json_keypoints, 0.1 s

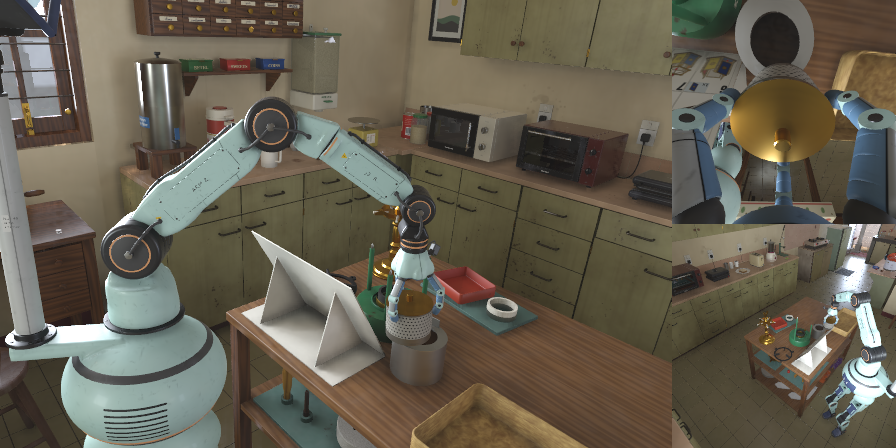R -76 -593 233, 0 -5 -100, -100 -9 0, 102, tips 0 -61 147, 50 28 147, -50 29 147. Base. Camera -1024 -188 846, 90 -21 -38, -20 -98 5
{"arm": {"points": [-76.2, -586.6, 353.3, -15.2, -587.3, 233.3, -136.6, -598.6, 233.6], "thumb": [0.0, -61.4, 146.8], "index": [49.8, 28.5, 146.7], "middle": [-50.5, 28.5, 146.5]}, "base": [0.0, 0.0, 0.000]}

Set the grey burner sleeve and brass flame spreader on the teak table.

{"arm": {"points": [-94.2, -550.1, 330.6, -41.1, -545.9, 210.5, -147.6, -555.9, 210.7], "thumb": [0.0, -53.1, 147.0], "index": [38.9, 22.3, 146.7], "middle": [-39.8, 22.5, 146.5]}}
